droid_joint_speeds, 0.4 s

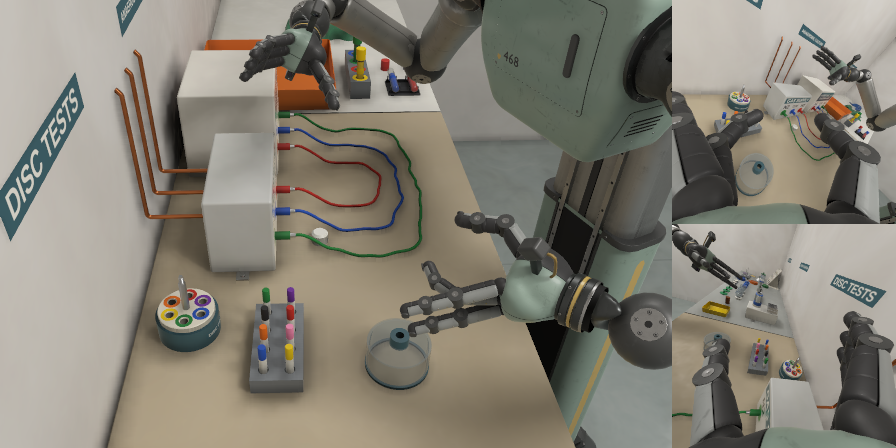R joints -18 36 42 133 -66 27 121, 421 -237 340, 51 86 -7, 79 -44 43, 126, tips 0 -75 145, 23 74 147, 0 74 147, -23 74 147. L joints -22 35 34 135 -64 26 161, 394 186 299, 42 -90 -8, -83 -42 36, 60, tips 0 46 145, 23 -103 129, 0 -32 147, -23 -103 129. Torso joints 815. Base. Camera 778 644 790, -35 -70 -62, -90 44 2

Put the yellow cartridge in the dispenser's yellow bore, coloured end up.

[0.00, 0.00, 0.00, 0.00, 0.00, 0.00, 0.01, 0.00, 0.000, 0.000, 0.000, 0.000, 0.000, 0.000, 0.000, 0.000, 0.000, 0.000, 0.000, 0.000, 0.32, -0.08, -0.67, -0.14, 0.36, -0.87, -0.25, 0.73, 0.000, -0.027, 0.000, 0.000, 0.000, 0.000, 0.000, 0.021, 0.000, 0.000, 0.000, 0.000, -0.002, 0.000, 0.000, 0.000]
